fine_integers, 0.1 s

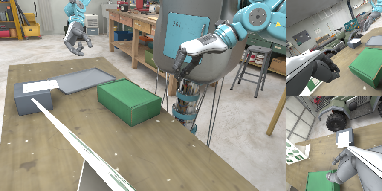R 480 -212 195, -8 93 -35, 75 -17 -64, 17, tips 15 25 124, 15 69 125, 6 44 74. L 430 183 199, 8 -32 -95, -90 39 -21, 0, tips 15 -41 124, 22 -51 125, 4 -50 125. Base. Camera 898 458 404, -67 -58 -46, -68 73 6
48006,-21223,19462,-17581,-8595,-4856,1664,1529,2479,12393,1529,6924,12505,635,4363,7372,42962,18287,19888,16086,-25349,4796,0,1459,-4150,12355,2201,-5078,12521,374,-4959,12502,0,0,0

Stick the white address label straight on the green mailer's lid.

49629,-22176,19409,-17504,-6071,-4229,706,1629,3479,12193,1729,5724,12305,635,4363,7272,42974,18297,19854,16084,-25344,4792,0,1534,-4390,12275,2084,-4806,12454,387,-4939,12478,-7,5,0
